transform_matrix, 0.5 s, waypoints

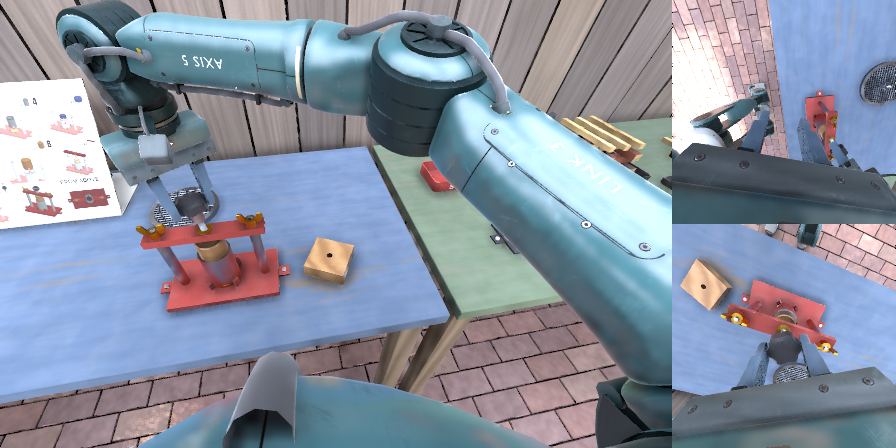R 468 138 1048, 0 -1 -100, -53 85 -2, 43. L 340 307 1156, -1 -1 -100, 94 -34 -1, 40. Base. Camera 109 -15 1328, 70 -13 -71, -18 -98 0
right matrix: -0.847 -0.532 0.005 0.468 -0.532 0.847 -0.015 0.138 0.004 -0.015 -1.000 1.048; gripper: 0.043
left matrix: 0.340 0.940 -0.014 0.340 0.940 -0.340 -0.006 0.307 -0.010 -0.011 -1.000 1.156; gripper: 0.040
base: 0.000 0.000 0.000

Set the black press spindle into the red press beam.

right matrix: -0.847 -0.532 0.005 0.468 -0.532 0.847 -0.010 0.138 0.001 -0.012 -1.000 1.037; gripper: 0.033
